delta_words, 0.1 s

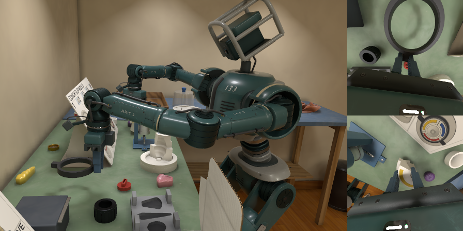R -171 381 1323, -1 100 0, -84 0 54, 30. L -204 395 778, -1 100 0, 4 0 100, 15. Base. Camera 482, 1 27 96, 100 -5 0

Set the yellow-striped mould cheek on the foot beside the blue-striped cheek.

R up 41 near 1 tipaway 0 close 30 L up 1 tipaway 0 close 15 B500500500
